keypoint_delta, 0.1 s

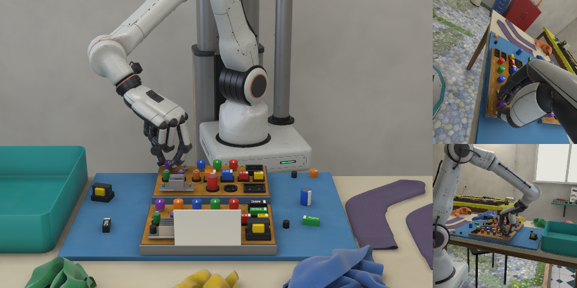R -126 618 1450, 2 100 -3, 93 -4 -37, 13, tips 21 49 176, 34 82 178, 9 83 178, -14 61 79, -31 60 72. Base. Camera 684, 0 37 93, 100 1 0

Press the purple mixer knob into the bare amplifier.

R502492500496500502504499499t500499500i500501500m500501500r499500500l501500500 B500500500
